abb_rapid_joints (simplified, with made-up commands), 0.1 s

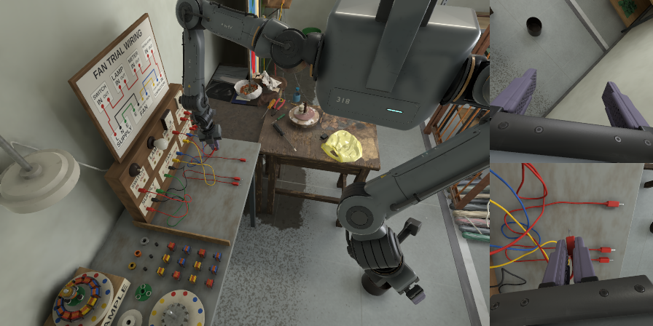R joints 38 107 -108 113 -32 -7 66, 41 -556 154, -18 3 -98, -38 92 10, 12. L joints 120 -5 -140 89 -75 41 123, 457 153 387, -22 48 -85, 67 71 22, 94. Torso joints 608. Camera 771 -65 1040, -59 -28 -76, -39 92 -4
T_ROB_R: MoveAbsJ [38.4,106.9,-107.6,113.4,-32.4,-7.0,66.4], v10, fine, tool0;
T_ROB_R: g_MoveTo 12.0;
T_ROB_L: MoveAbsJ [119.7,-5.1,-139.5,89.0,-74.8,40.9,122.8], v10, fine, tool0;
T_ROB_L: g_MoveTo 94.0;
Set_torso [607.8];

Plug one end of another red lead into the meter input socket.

T_ROB_R: MoveAbsJ [37.2,111.3,-105.3,117.4,-29.6,-15.4,49.5], v300, fine, tool0;
T_ROB_R: g_MoveTo 0.0;
T_ROB_L: MoveAbsJ [120.0,-5.1,-139.4,89.1,-75.0,41.1,122.7], v20, fine, tool0;
Set_torso [605.3];
